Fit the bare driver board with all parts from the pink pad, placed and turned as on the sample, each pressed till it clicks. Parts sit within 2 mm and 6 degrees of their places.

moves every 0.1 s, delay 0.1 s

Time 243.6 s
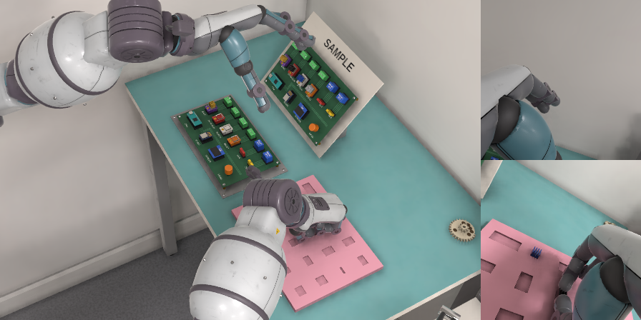C550 R540790438501600505593498536000t524544633i527571635m509554581e468740320 L518679447571566473449521417119t521514652i530370654m506370654e372716463

R500495500m500501498
R500494500
R499493501
R497488504
R495484509
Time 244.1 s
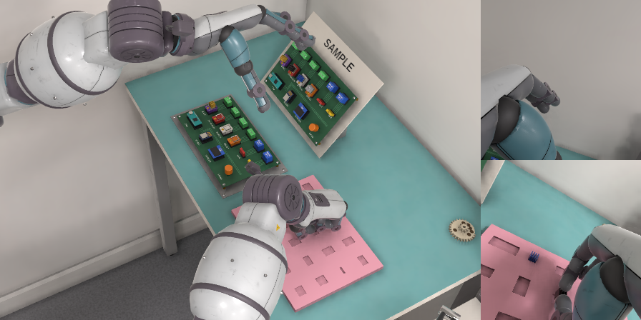C550 R539787438501600505593498536000t524544633i527571635m509556578e469740320 L518679447571566473449521417119t521514652i530370654m506370654e372716463

R490485517
R484490524e500500519
R478494532
R475494540
R472495543
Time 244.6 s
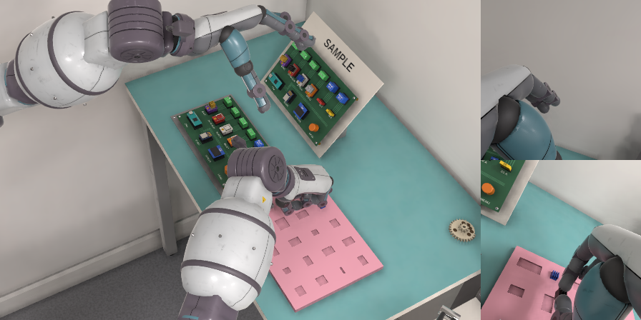C550 R531781451500600505593498536000t524544633i527571635m509556578e469740329 L518679447571566473449521417119t521514652i530370654m506370654e372716463

R472495543
R472497543e491501537
R473498542
R473499542
R472499543
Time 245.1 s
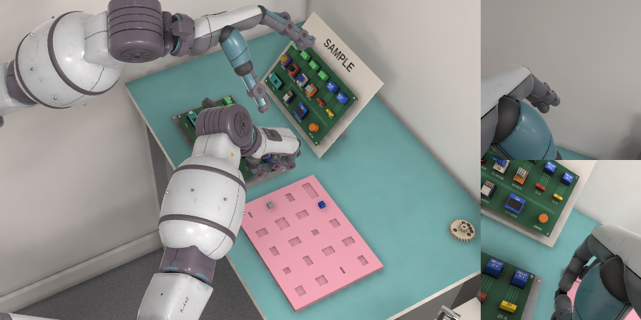C550 R516779474500600504593498536000t524544633i527571635m509556578e463742350 L518679447571566473449521417119t521514652i530370654m506370654e372716463

R472500543
R472500542e486494537
R472500542e487492536
R473499542
R473501541
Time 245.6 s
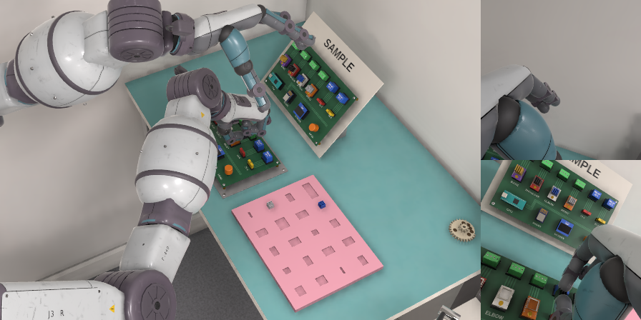C550 R501779498500600504593499536000t524544633i527571635m509556578e456739371 L518679447571566473449521417119t521514652i530370654m506370654e372716463

R474501540
R478501534
R483502526
R489504517
R494504510
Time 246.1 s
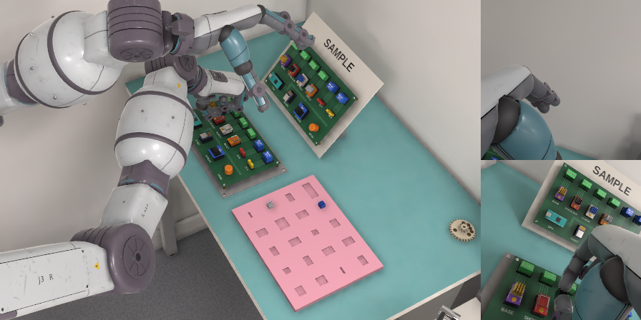C550 R489781516500600504593499536000t524544633i527571635m509556578e446734390 L518679447571566473449521417119t521514652i530370654m506370654e372716463

R497503504
R499502501
hold
R500500500
R500500500
R499504499502500497500
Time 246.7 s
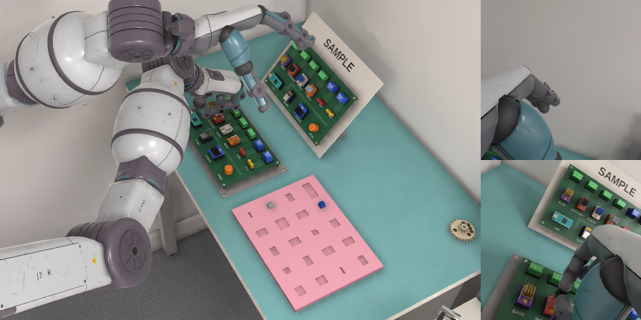C550 R488782518500600504593499536000t524544633i527571635m509556578e444733392 L518679447571566473449521417119t521514652i530370654m506370654e372716463

R498509498503500495500
R498509498502500496500
R500504500
R500503501
R500504500
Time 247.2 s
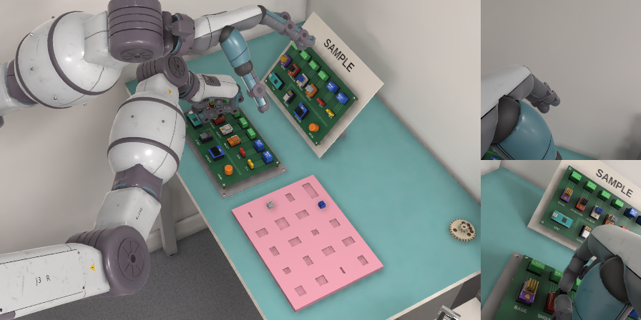C550 R488784518505600507593492535000t524544633i527571635m509556578e444736390 L518679447571566473449521417119t521514652i530370654m506370654e372716463

R500503500
R500503500
hold
hold
hold
